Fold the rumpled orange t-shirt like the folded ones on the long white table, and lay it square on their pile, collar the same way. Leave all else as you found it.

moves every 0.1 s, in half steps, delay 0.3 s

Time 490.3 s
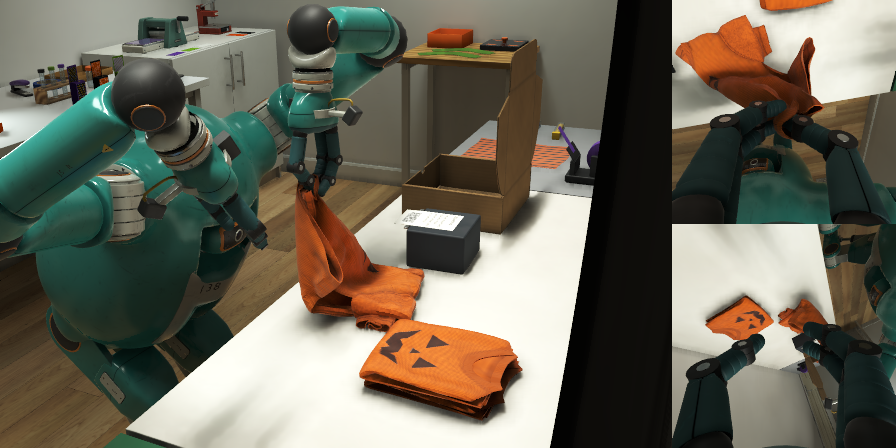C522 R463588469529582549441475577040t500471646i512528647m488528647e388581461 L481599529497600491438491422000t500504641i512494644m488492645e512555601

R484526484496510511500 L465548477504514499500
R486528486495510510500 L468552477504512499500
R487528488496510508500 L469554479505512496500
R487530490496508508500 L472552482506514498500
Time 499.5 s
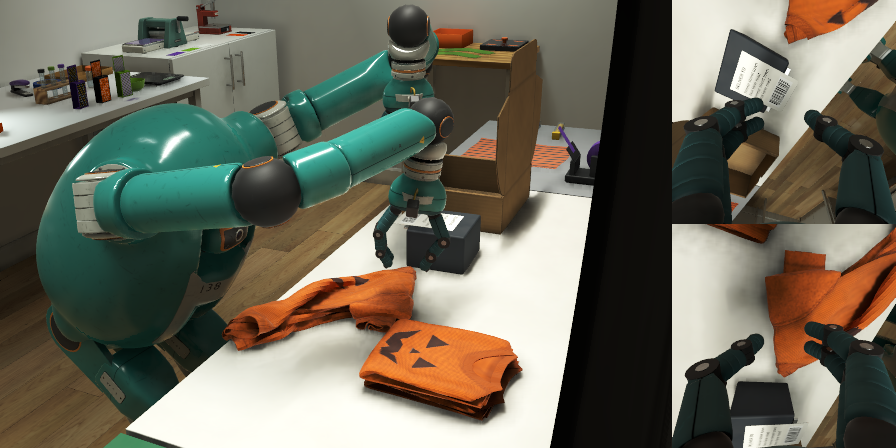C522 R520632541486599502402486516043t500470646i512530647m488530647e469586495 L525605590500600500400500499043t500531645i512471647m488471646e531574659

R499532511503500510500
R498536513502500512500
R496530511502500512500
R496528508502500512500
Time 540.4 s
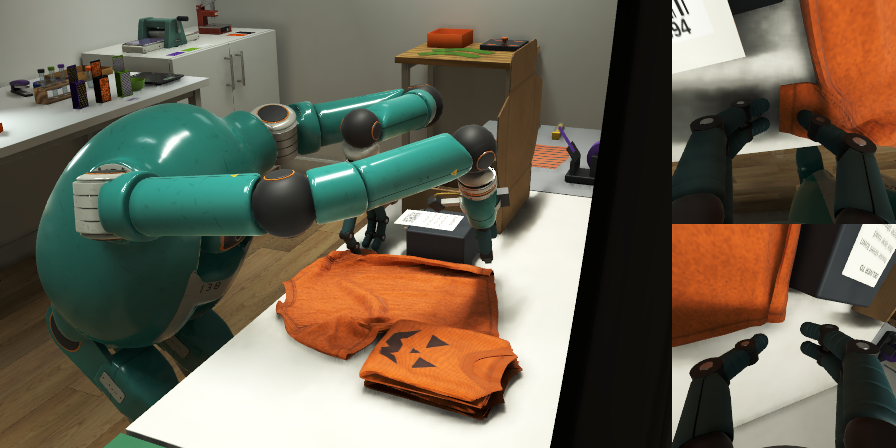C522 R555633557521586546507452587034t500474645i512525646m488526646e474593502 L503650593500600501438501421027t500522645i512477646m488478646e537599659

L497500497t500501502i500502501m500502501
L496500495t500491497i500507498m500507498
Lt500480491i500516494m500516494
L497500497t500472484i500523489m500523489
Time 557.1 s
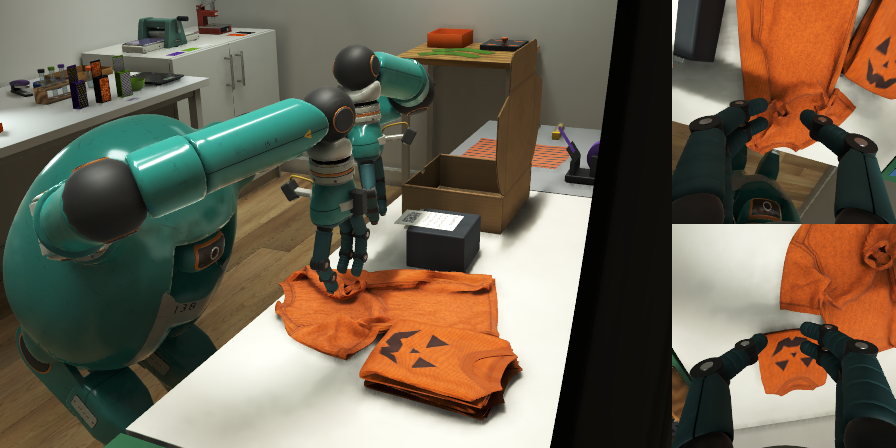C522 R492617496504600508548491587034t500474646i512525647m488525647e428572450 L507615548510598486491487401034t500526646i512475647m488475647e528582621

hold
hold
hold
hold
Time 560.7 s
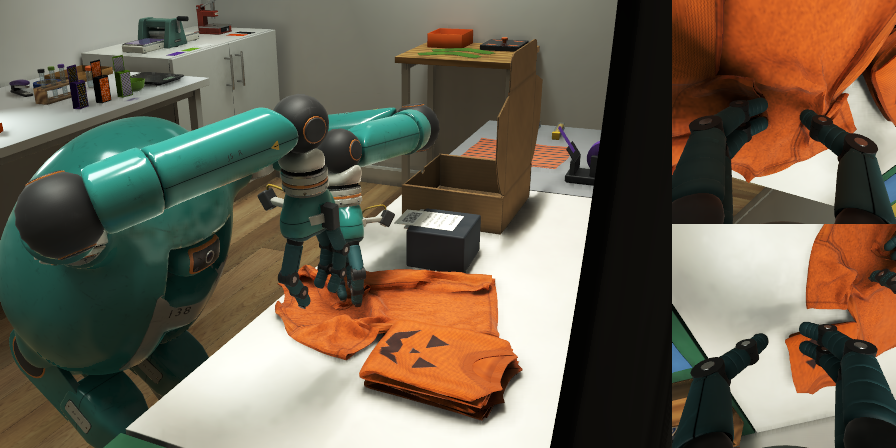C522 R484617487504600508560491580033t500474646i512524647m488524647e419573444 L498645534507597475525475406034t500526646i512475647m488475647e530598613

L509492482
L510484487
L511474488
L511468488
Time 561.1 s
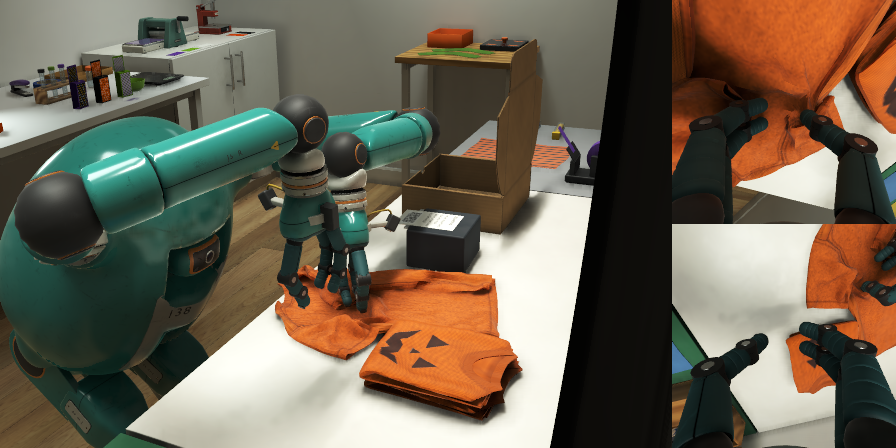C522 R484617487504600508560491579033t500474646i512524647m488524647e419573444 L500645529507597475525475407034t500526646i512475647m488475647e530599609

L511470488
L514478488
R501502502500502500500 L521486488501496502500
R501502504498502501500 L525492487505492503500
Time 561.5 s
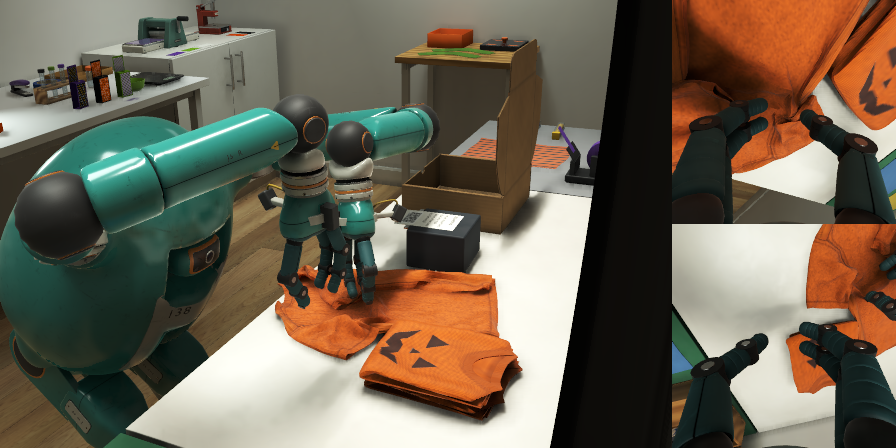C522 R484617487504600508560491579033t500474646i512524647m488524647e419573444 L502638526507597475525474407034t500526646i512475647m488475647e529596608

R502506506497502503500 L528494487508492504500
R504508507 L531496484510492502500
R503512510497504500500 L535498483507490502500e496488483
R505514512497504500500 L541498484507490502500
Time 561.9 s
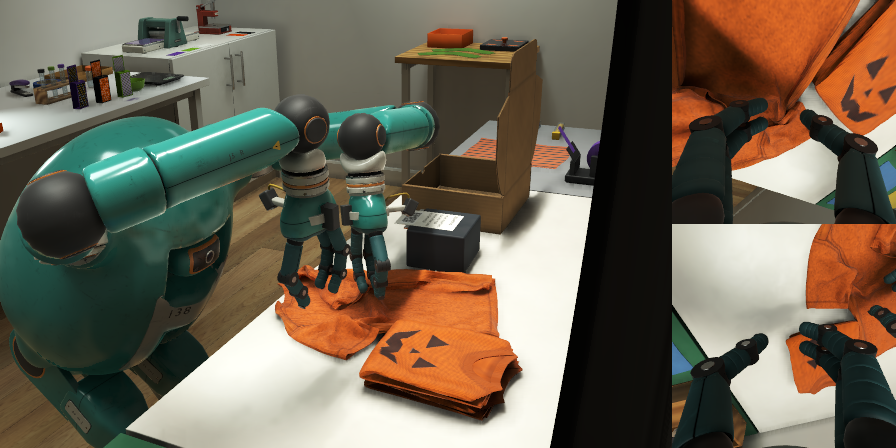C522 R484618487503600506561493579033t500474646i512524647m488524647e420573445 L508636524506598479529478407034t500526646i512475647m488475647e529595605

R504516515497502503500e512492508 L545496483508492504500
R506518516497502503500e515494508 L549496480508492504500
R507520518498504501500 L554498480507490502500
R508524519498504501500t500501500 L556500479507490502500
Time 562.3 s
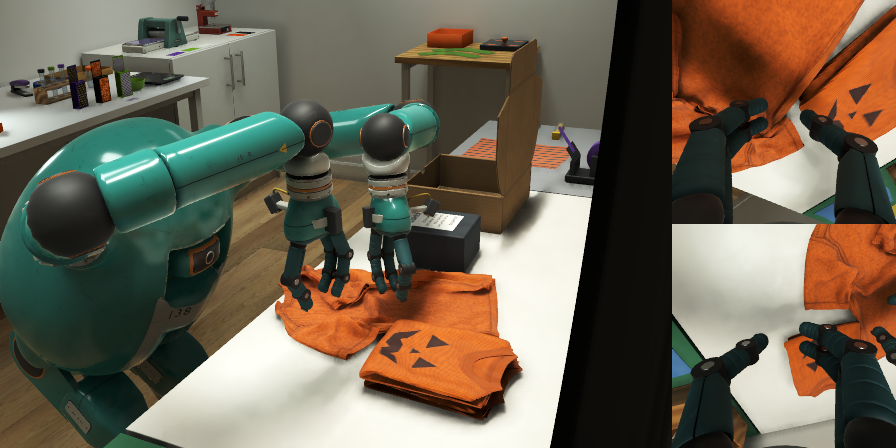C522 R485621490502600504563495577033t500474646i512524647m488524647e422572446 L517635520504599486536485408034t500526646i512475647m488475647e528593600

R508526522 L560498478507490502500
R509526524498502501500 L563498478507492502500
R509526524498502501500 L567498477508492501500
R509528526497502500500 L570498478508490501500
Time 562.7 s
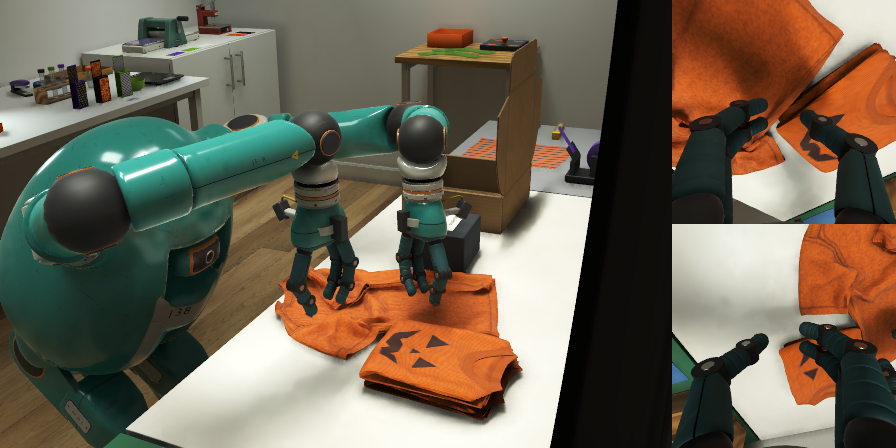C522 R487626494501600503565497576032t500475646i512524647m488524647e427573448 L529635516502600492543492410034t500526646i512475647m488475647e526592594

R509530526497504500500 L572498476507490502500
R508528525498504501500 L571500479507492502500
R506518516 L549500487
R502508506 L519500495502498499500
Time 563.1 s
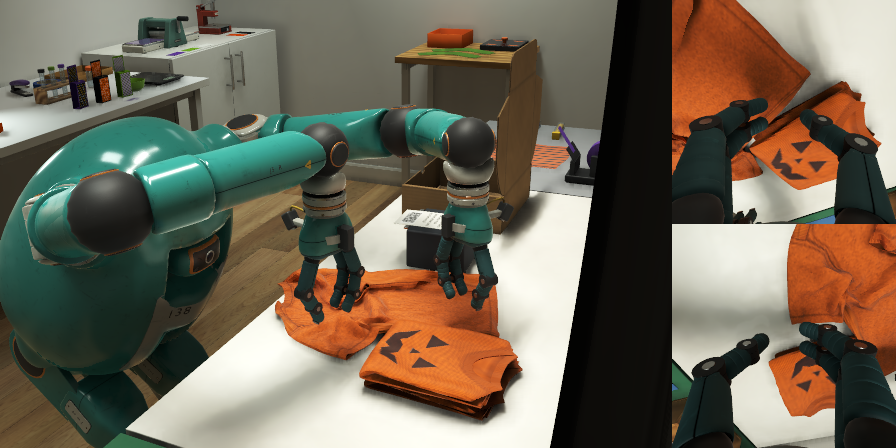C522 R489632500501600501567499575032t500475646i512524647m488524647e432575450 L544635511500600498549498413034t500526646i512475647m488475647e521591582

R501500502500500500500
hold
hold
hold
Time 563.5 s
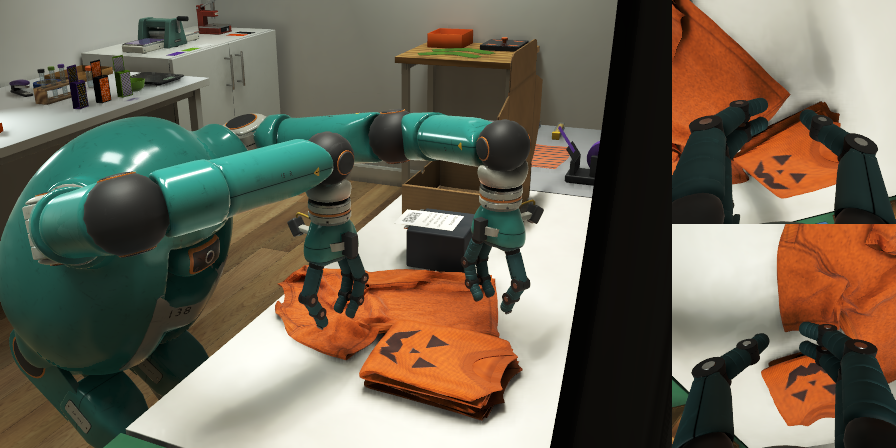C522 R489635502500600500567500574032t500475646i512524647m488524647e435576451 L551635509500600500551501414034t500526646i512475647m488475647e518591575

R497510500 L500510500
R497520500 L500520500500498500500
R497524500e502506499 L502524499
R498524501e503504500 L502524499
R497524500e502506499 L502524499500498500500
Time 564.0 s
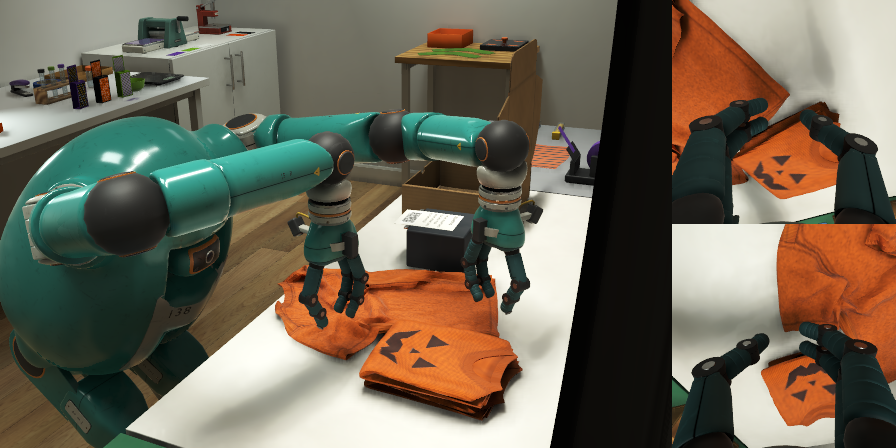C522 R489636502500600500567500574032t500475646i512524647m488524647e435577451 L551636509500600500551500414034t500526646i512475647m488475647e518592575

R497524500 L503524500
R497522500 L502522499
R497522500 L500522500500498500500
R497524500 L500524500
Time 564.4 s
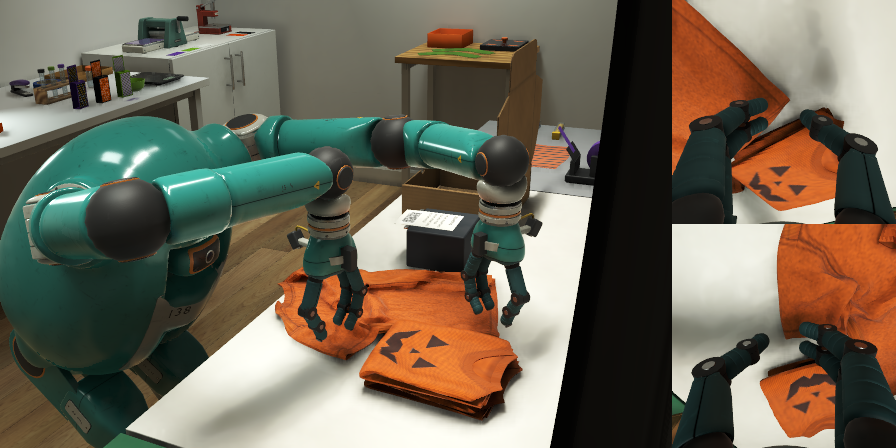C522 R489641502500600500567500574032t500475646i512524647m488524647e435578450 L551641509500600500552500415034t500526646i512475647m488475647e519595575

R497524500 L503524500
R497524500 L502522499
R498522501 L502522499500498500500
R498512501
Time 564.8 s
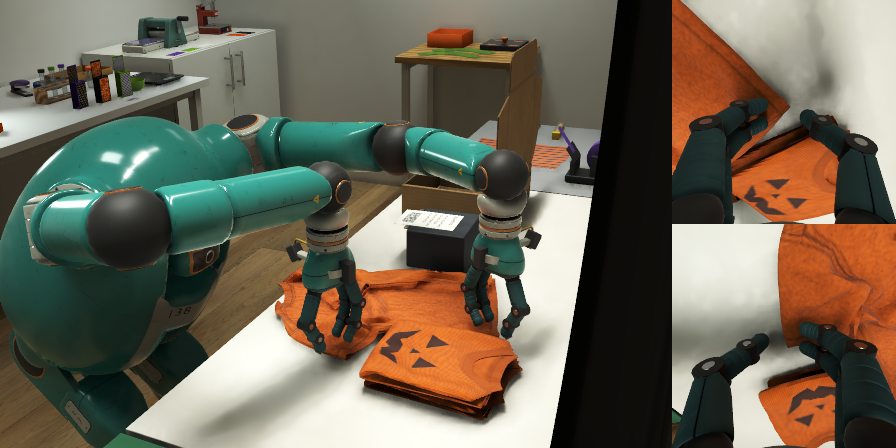C522 R488647502500600500567500574032t500475646i512524647m488524647e435581450 L551647509500600500553500415034t500526646i512475647m488475647e519597576

L500504500
hold
hold
R501502502t500501500m500499500 Lt500499500
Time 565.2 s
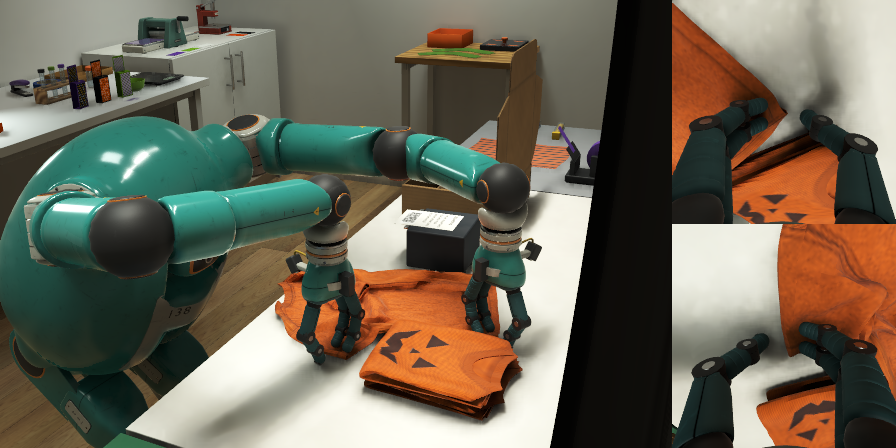C522 R488650502500600500567500574031t500475646i512524647m488524647e436582449 L552650509500600501554500416034t500526646i512475647m488475647e519599576

Rt500506498i500496499m500496499 L500502503t500494498i500504499m500504499
R503502503t500504500i500496500m500496500 L498502504t500496500i500503500m500503500
R503502503t500507498i500495499m500495499 L498502504t500494498i500504499m500504499
R503502503t500515495i500488497m500488497 L497502503t500486495i500511497m500511497
R503502503t500504500i500496500m500496500 L497502503t500497501i500504501m500504501
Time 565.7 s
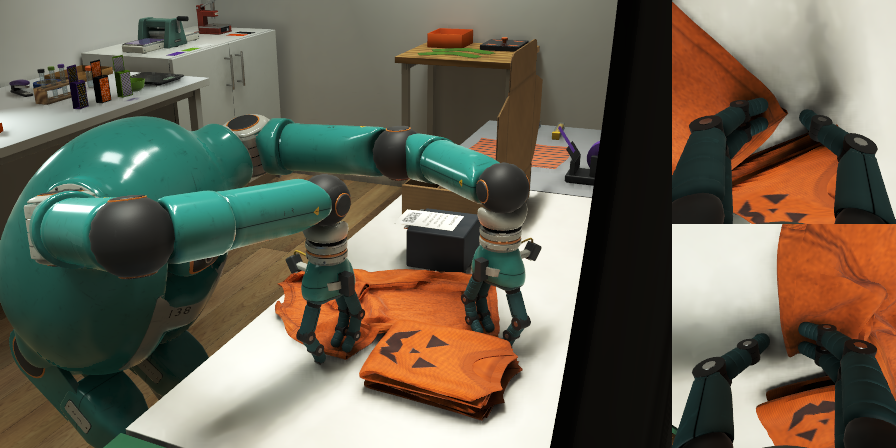C522 R488650502500600500567500574026t500478645i512522646m488522646e436582450 L551650509500600501554501416029t500523645i512477646m488477646e520599577

R504500502t500499502i500498501m500498501 L498502504t500500502
R504498502t500503499i500497499m500496499 L498500504t500501503i500501502m500501502
R504500505t500518492i500487495m500486495 L498502504t500498501i500503501m500503501
Rt500527485i500479491m500479491 L498502504t500490496i500508497m500507497
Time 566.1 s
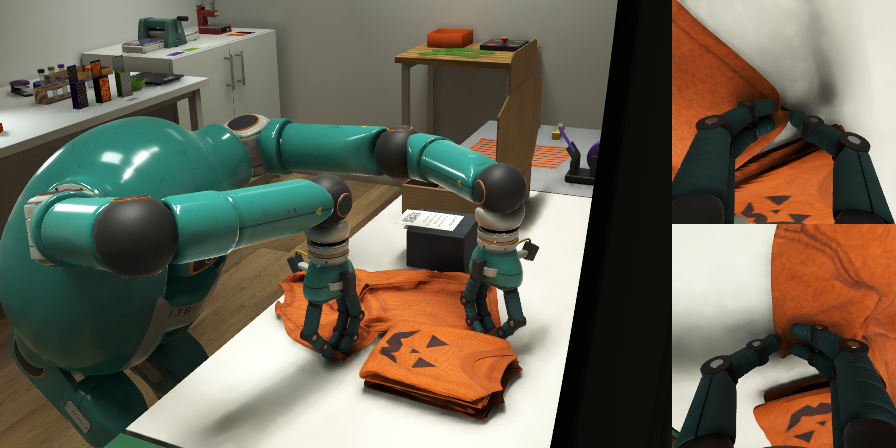C522 R489650503500600500567500574009t500487643i512514645m488514645e437582450 L551650510500600500554500416014t500515644i512484645m488484645e521599578

R503500503i500482492m500483492 L498502504t500478489i500517493m500517493
R504500502t500517490i500485493m500484493 L498502504t500472483i500522489m500523489
R505500503t500517490i500485493 Lt500479488i500518492m500518492
L497500503
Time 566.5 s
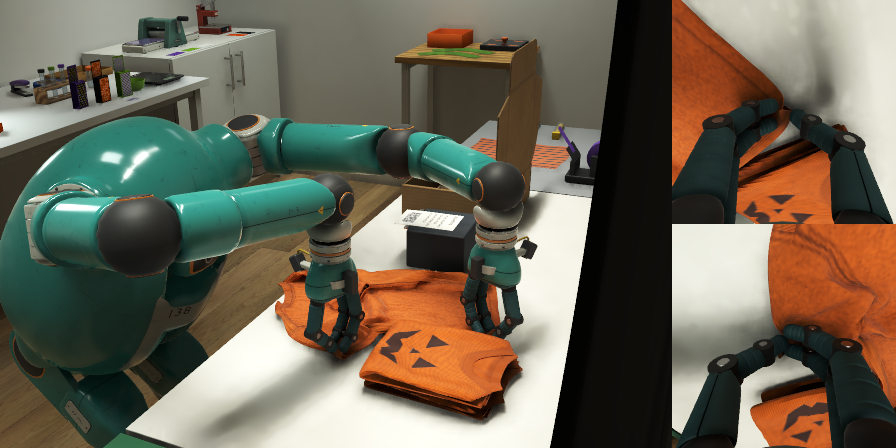C522 R489650504500600500567500574000t500497640i512506643m488506643e438582451 L550650511500600501554501416004t500510643i512489645m488489645e521599579

Rt500518490i500485493m500484492 Lt500481489m500517492
Rt500518489i500484492 Li500516492
Rm500483491 Lt500481488
Rt500518488m500482491 Lt500480488m500518492
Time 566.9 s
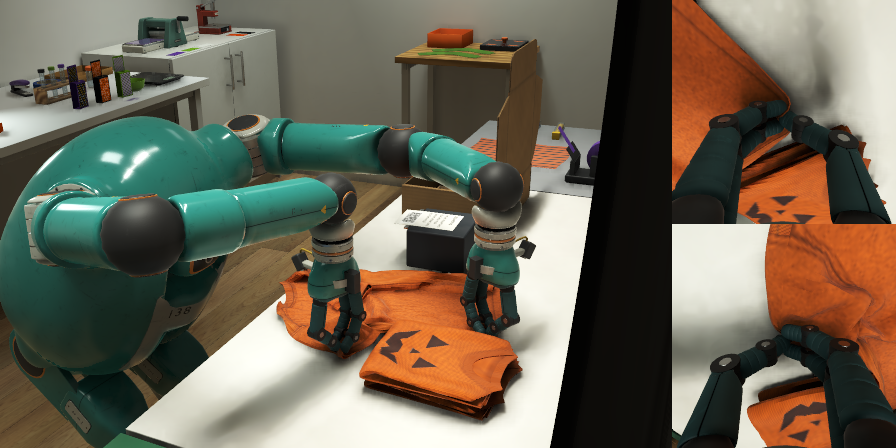C522 R490650504500600500567500574000t500498640i512505643m488506644e438582451 L550650512500600500554500416000t500504641i512495643m488493644e522599580

Lm500518491
Ri500484492 Li500517492
Lt500480487m500519490
Rt500519488 Li500518491
Ri500484492
hold
Ri500483491
R500496503500498500500 L501500502500502500500t500479487
R498490504500496500500 L501496502500508500500
R497486503500494500500 L500494503500512500500
R497484503500492500500 L500492503500512500500
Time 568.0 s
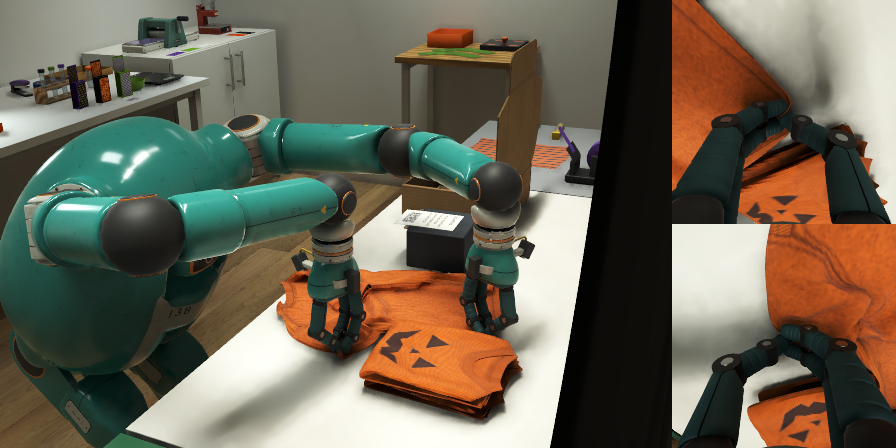C522 R490650504500600500567500574000t500498641i512505644m488506644e438582451 L550650512500600500553500415000t500503642i512495644m488493644e522599580

R495482504500492500500 L501492502498512501500
R497482505500492500500 L501492502498512501500
R498484504500492500500e498486504 L500492503500512500500
R498484504500494500500 L500492503500514500500
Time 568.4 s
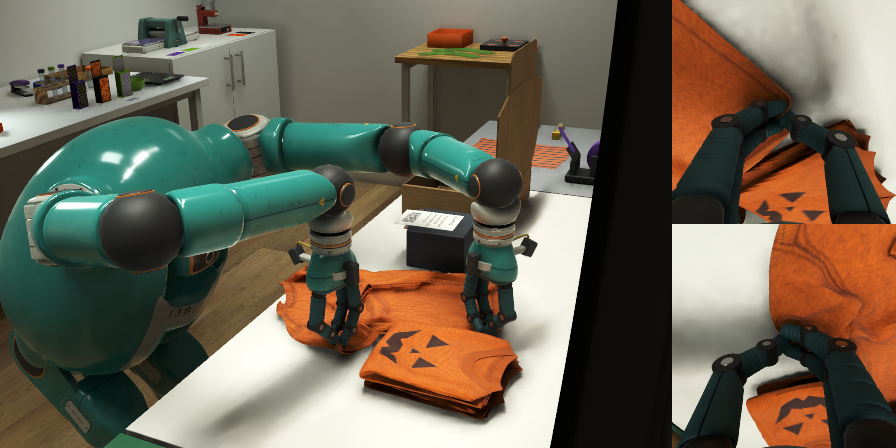C522 R489646505500600500563500578000t500498641i512504644m488506644e438581451 L550649512500600500545500411000t500503642i512495644m488493644e522599581

R497484503500494500500 L500492503500514500500
R497484503500492500500 L500492503500512500500
R497486503500494500500 L501494502500510500500
R498492501m500481491
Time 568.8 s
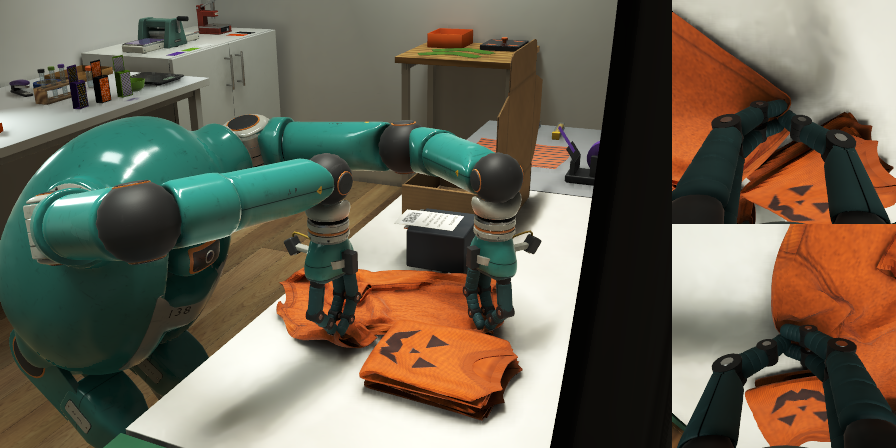C522 R489643506500600500559500581000t500498641i512504644m488506644e437578452 L550647513500600500536500407000t500503642i512495644m488493644e522598582

hold
Lm500520490
Rt500520487
hold
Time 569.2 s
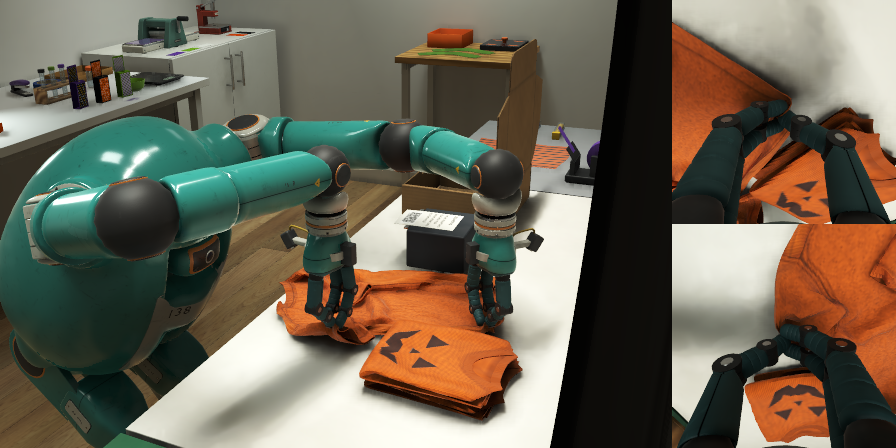C522 R488641506500600500556500583000t500498641i512504644m488505645e437578452 L550646513500600500532500405000t500503642i512496644m488494645e522597582

Li500518491
Rm500481490
Lt500479486
hold
R500498503500498500500 L498500501500502500500i500517490
R499486511500490500500 L501496504500510500500
R499470524500480500500 L502492509500520500500
R497464531500474500500 L501488510500524500500
R499466533500474500500 L501490510500526500500
R500470531500474500500 L501492510500526500500
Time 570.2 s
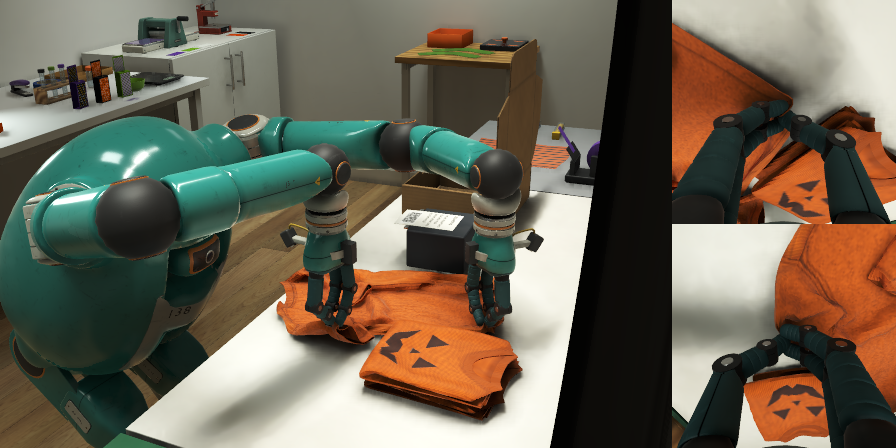C522 R488639508500600500552500585000t500498641i512504644m488505645e438576453 L550646514500600500527500404000t500503642i512497644m488494645e523597583

R500476531500474500500i500484491 L502494512500526500500
R500484531500474500500 L502494512500526500500
R501490533500474500500e517492520 L501496510500526500500
R501496533500472500500e518492521 L502498512500526500500
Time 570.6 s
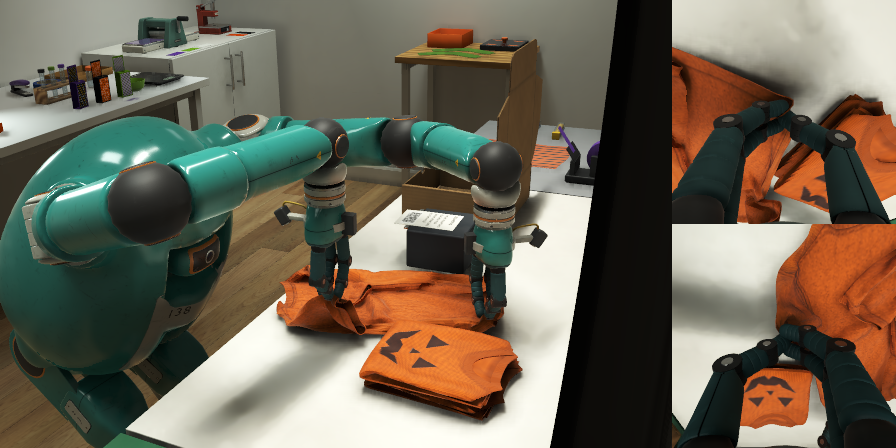C522 R488632515500600500534500594000t500498641i512503644m488506645e441574457 L550644516500600500507500400000t500502642i512497644m488494645e524596585

R503500531500472500500 L502500512500526500500
R504504533501472502500 L502500512500526500500
R506506535501472502500 L503502513500526500500
R506508535502472499500 L503502513500526500500
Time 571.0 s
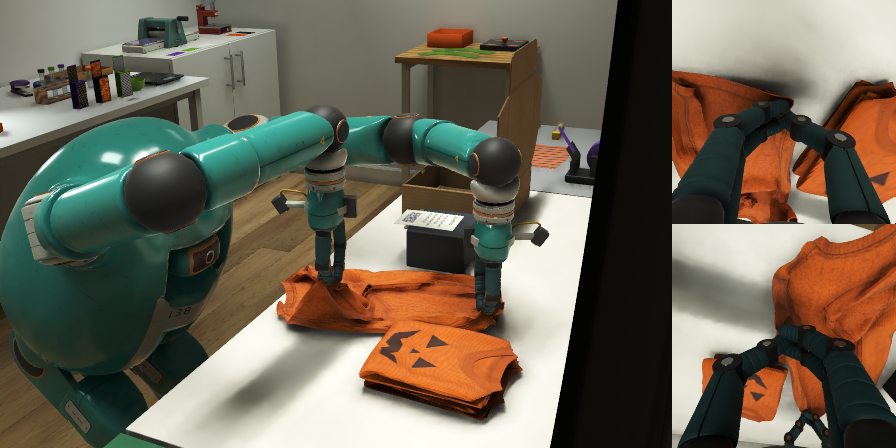C522 R488630522500600500513500599000t500498641i512503643m488506645e445573462 L551643519500600500487500401000t500502642i512497644m488494645e525596588

R504508536502472499500 L500502513500526500500
R504508533500472500500 L500500513500526500500
R506510532500472500500 L502500512501526502500
R505512530500474500500 L503502510501522502500
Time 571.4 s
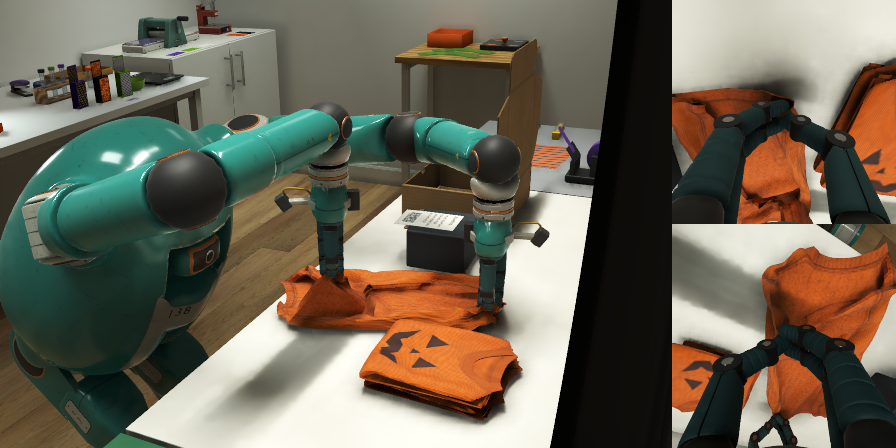C522 R489631530500600500492500600000t500499641i512503643m488506645e451575466 L551643521500600500467500405000t500502642i512497644m488494645e526596591

R506514529500478500500 L502504509500518500500
R506518529500480500500e518504524 L501506510500518500500
R505522527500478500500 L501506510500518500500
R506522526500478500500 L502508509500518500500
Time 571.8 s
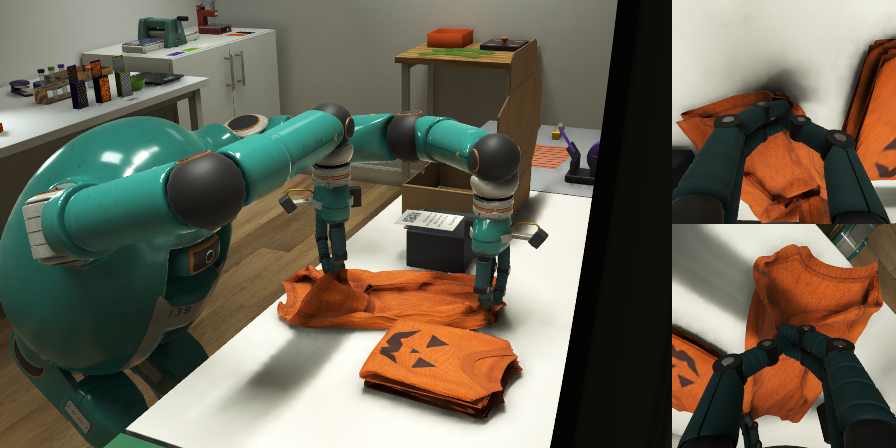C522 R490633537500600500472500596000t500499641i512502643m488506645e455577471 L551644524500600500451500413000t500502642i512497644m488494645e527597594

R506526526500478500500 L501510507500518500500
R505528525502478499500 L501510507500518500500
R504528523502480499500 L501510507500518500500
R504520515500488500500 L501508504
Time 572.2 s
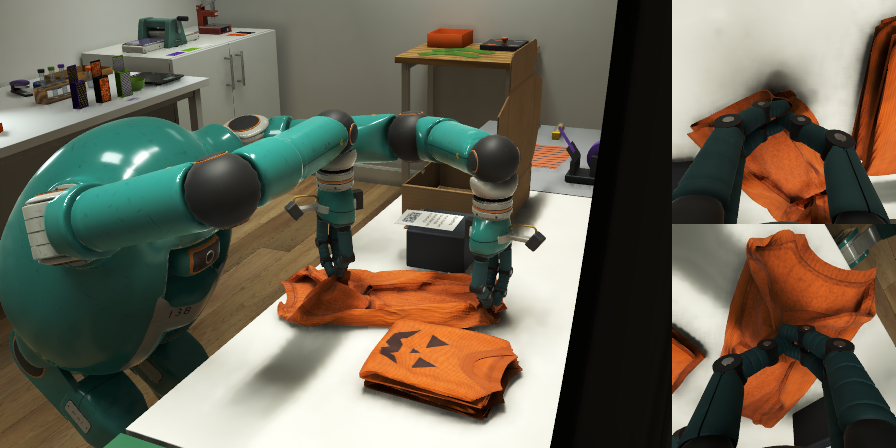C522 R491638543500600500456500590000t500499641i512502643m488506645e459579476 L551645526500600500439500421000t500502642i512497644m488494645e527598596

L500502503500504500500
R500500500 L500500500
hold
hold
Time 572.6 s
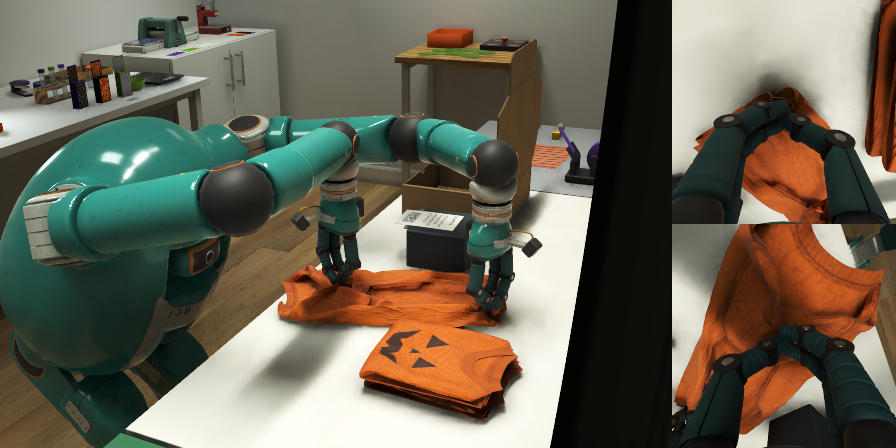C522 R492643547500600500446499584000t500499641i512502643m488506645e462582479 L552647527500600500432500427000t500502642i512497644m488494645e528598597

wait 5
Li500516491
hold
hold
R502502509 L501500504502496499500
R504502515 L501500507504494499500
R504502517 L502500509506494498500
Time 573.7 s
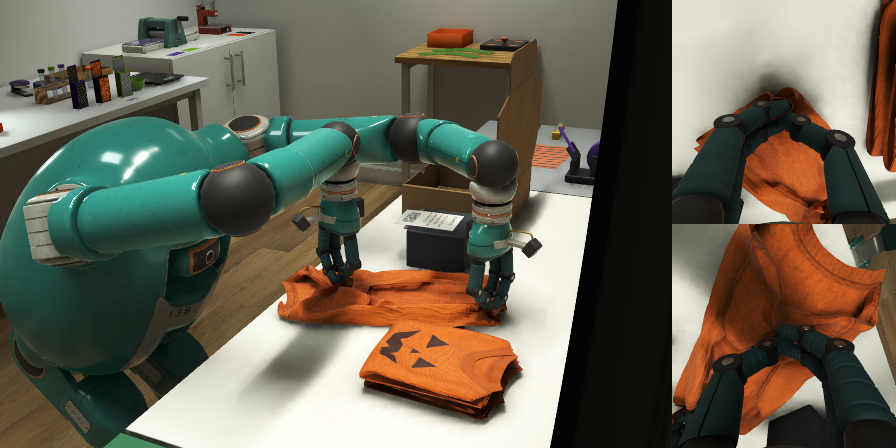C522 R492643547500600500446500584000t500499641i512502643m488506645e462582479 L552647527500600500431500427000t500502641i512497644m488495645e528598597

R503504516 L501502507506494498500
R502502514 L501502507506494498500
R502502512t500519488i500485492 L501500507505494496500t500480487
R499500508t500513493i500490495m500486493 L501500507505494496500t500486492i500511495m500514494
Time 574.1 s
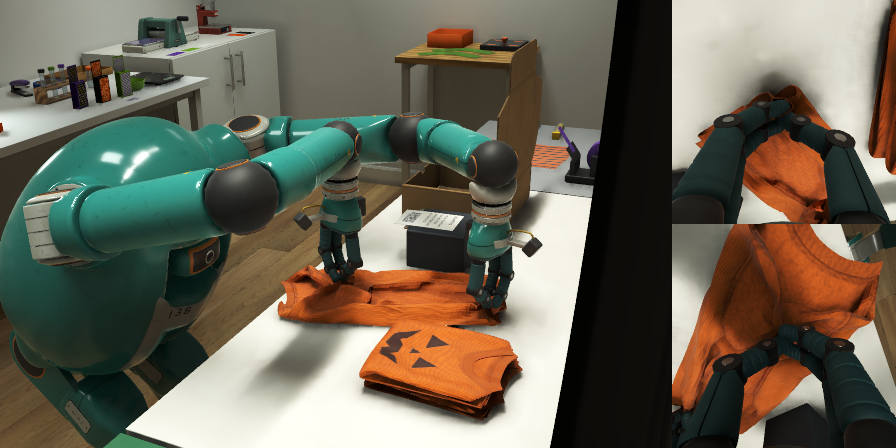C522 R493644550500600500446500584000t500499641i512502643m488506645e463583482 L552647528501600503434503425000t500502641i512497644m488495645e528598597

R497500505t500498501i500502501m500498499 L501500507506494498500t500501500i500499500m500502499
R497500505t500488504i500510503m500507501 L498500504504494499500t500511504i500490503m500493502
R497500505t500487504i500510502m500507501 L500500503503496497500t500512504i500490503m500492502
R497500505t500484504i500511502m500511502 L501500504503496497500t500516503i500486502m500489501
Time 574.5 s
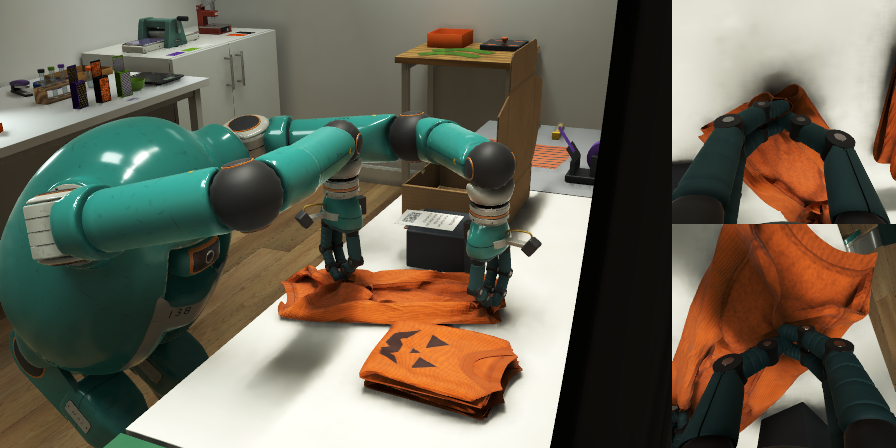C522 R493644552500600500446500584000t500499641i512503644m488506645e464583483 L552647530503600507438508422000t500502642i512497644m488495645e527597596

R497500505t500493502i500506501m500506501 L500500506503494497500t500508502i500493501m500495501
R498500504t500494500i500506500m500506500 L500500506503494497500t500506500i500494500m500494500
R498500504 L501500507503494497500i500497500
R499500508i500504500m500503500 L502500512
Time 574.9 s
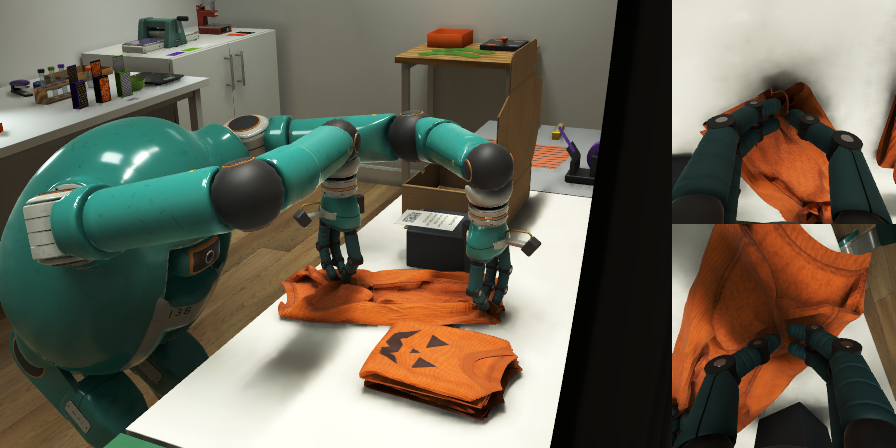C522 R492644553500600500446500584014t500483646i512514647m488515647e464583484 L552647531505599510441511420014t500517646i512485647m488485647e527597596

R502500512t500498500m500502500 L503500513t500502500i500498500m500498500
R503500516t500499500 L505500519
R504498517t500499500i500501500m500501500e504492517 L505500522m500498500
R505498519i500501500m500501500 L507500523i500499500m500499500
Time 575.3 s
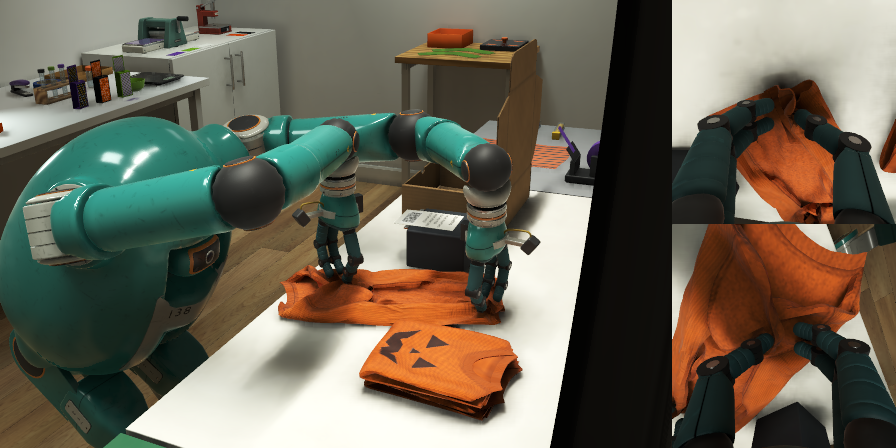C522 R492644555500600500446500584022t500480645i512519647m488519646e465583486 L552647533506599512444513418022t500520645i512481647m488481647e528597598

R507498518t500499500i500501500m500501500 L507500523t500501500i500499500m500499500
R506498513i500501500m500501500 L505500522m500499500
R502496509 L503498516
R501498504 L502498509
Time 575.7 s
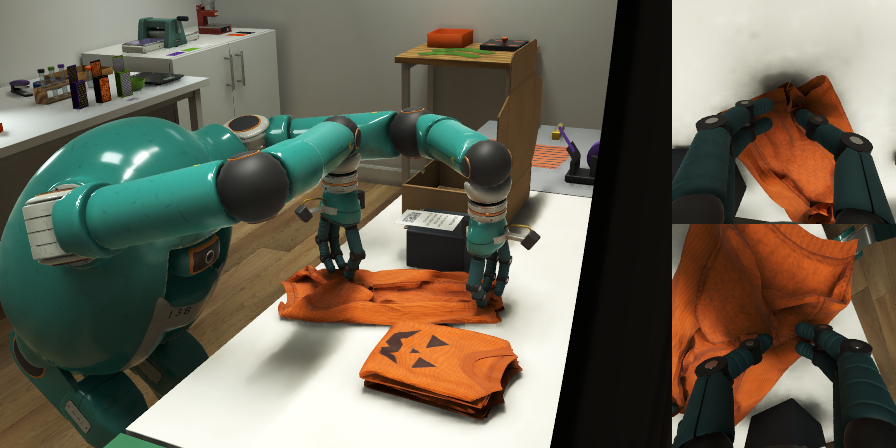C522 R493644559500600500446500584024t500479645i512520647m488520646e466582490 L554647538506599512444513418024t500521646i512480647m488480647e529597603

hold
L500500500503500500500
hold
L499500498500500500500
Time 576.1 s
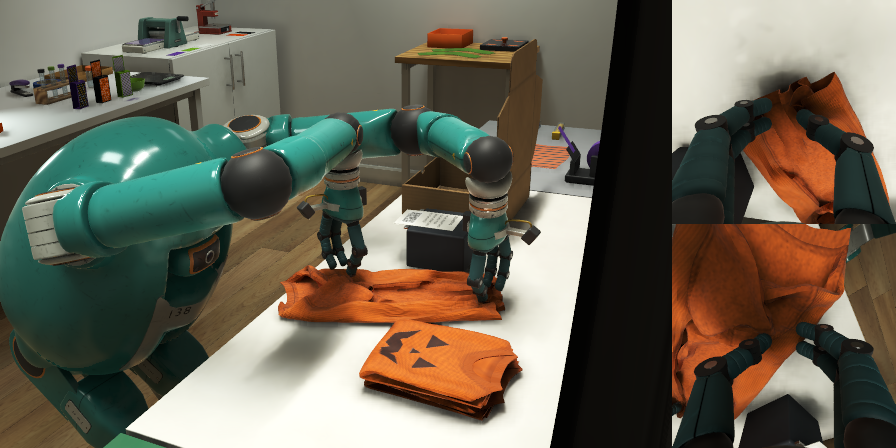C522 R494643561500600500446500584026t500478645i512521647m488521646e466582491 L554647541506599512444513418026t500522646i512479647m488479647e529597605

hold
R499496498t500499500i500501500m500501500 L500498503t500501500i500499500m500499500
R499488498 L501490504
R500476497t500498500i500502500m500502500 L500480506t500502500i500498500m500498500
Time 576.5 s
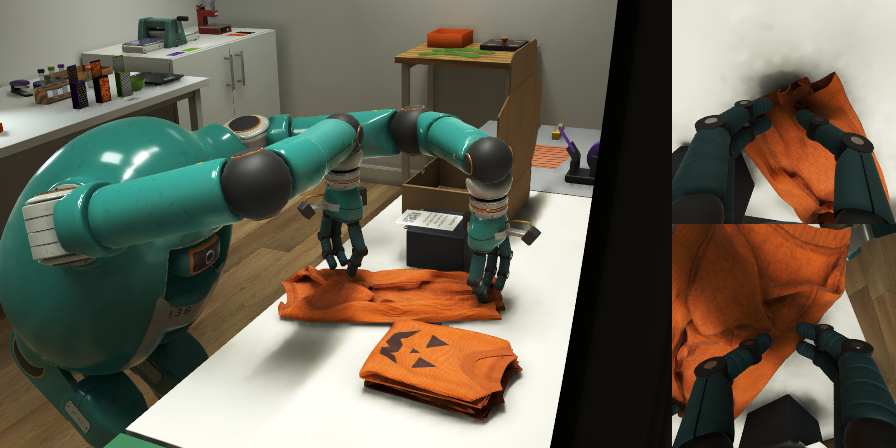C522 R494643560500600500446500584026t500478645i512521647m488521646e466582491 L554647541506599513444514418026t500522646i512479647m488479647e529597604

R499466496 L498472507
R499462496t500498500i500502500m500502500 L498466507t500502500i500498500m500498500
R499462493 L498464507e498474504
R498464491500498500500 L499466508499498498500e495466510
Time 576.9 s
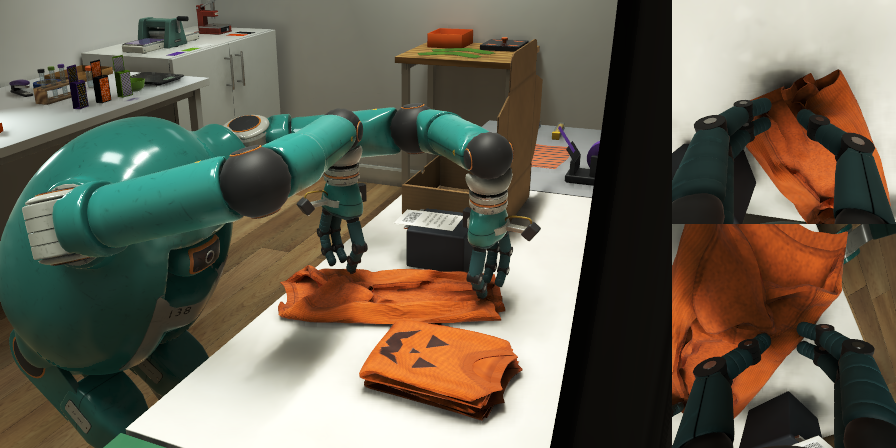C522 R493639560500600500446500584028t500477645i512522647m488522647e466580490 L554644542506599513444514418029t500524646i512478647m488478647e529595606

R495468488 L498470513496492498500e497472521
R493472485500496500500 L499472517493488498500e499482527
R490474479500494500500 L498472520492486496500e499484533
R487474472t500499500i500501500m500501500 L497470524492486496500i500499500
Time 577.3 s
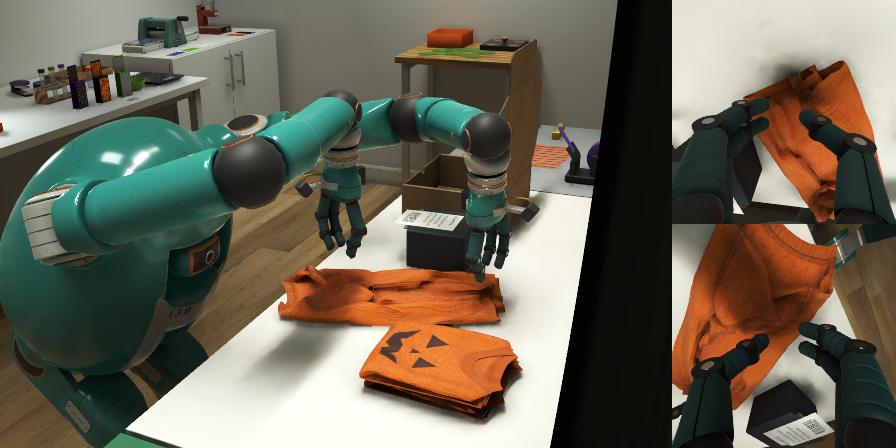C522 R493631558500600500445500584031t500475646i512524647m488524647e464576489 L554636544506599512445513417032t500525646i512477647m488476647e528589608

R483474467500496500500e481484471 L494470526490486498500
R481474461500496500500e477482467 L495470531490486498500
R478476456498496501500 L494474534493486498500
R474478451498494501500 L496474535493486498500
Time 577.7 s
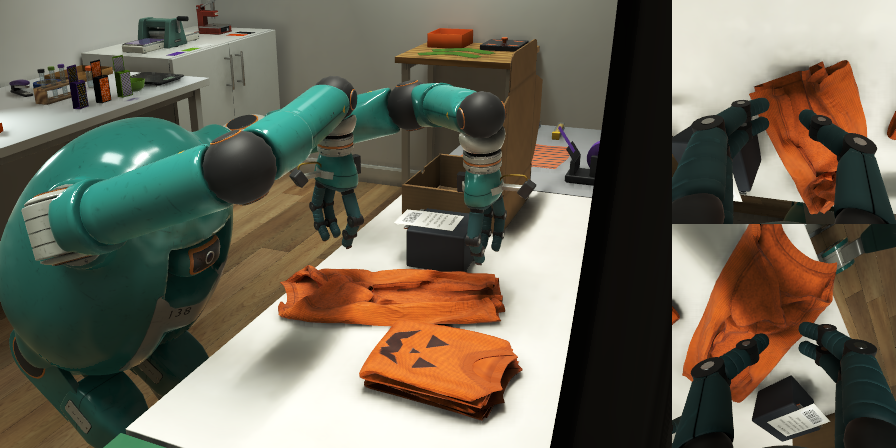C522 R490625553500600500443500582032t500475646i512524647m488524647e460573483 L553630548508600506455509411032t500525646i512476647m488476647e528586616

R473478447 L495472538492486496500
R472478442500496500500 L494472542492486496500t500501500m500499500
R470478439500496500500e456492448 L492472546493486498500
R466480435500496500500 L493472548493488498500
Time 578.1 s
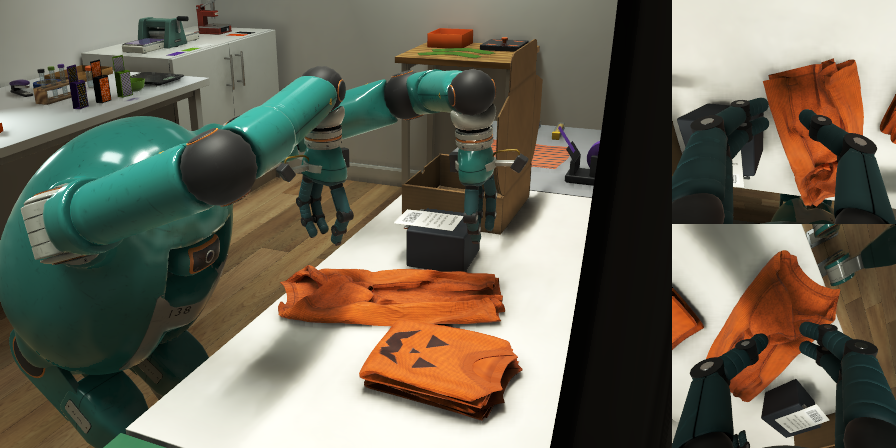C522 R485620543500600500440500580033t500474646i512524647m488524647e454571473 L552624556510600500465504407032t500525646i512476647m488476647e526583627

R463480432498496501500 L493472550492488496500
R461482426498494501500 L493472553492486496500
R461484423 L492474556493486498500
R467488436500496503500e444504456 L492480546494488500500
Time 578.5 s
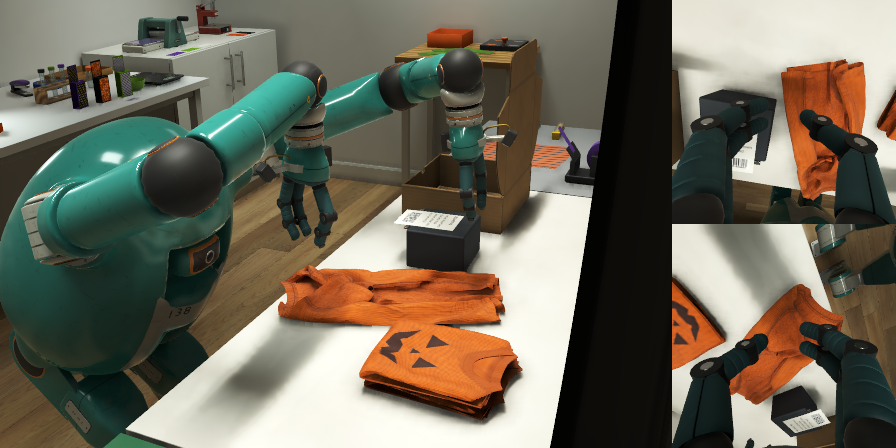C522 R478615529501600500437500578033t500474646i512524647m488524647e444571461 L550617566513599495474499403033t500526646i512476647m488475647e523582639

R483494470 L495490522497494500500
hold
R503500500 L503500500
hold
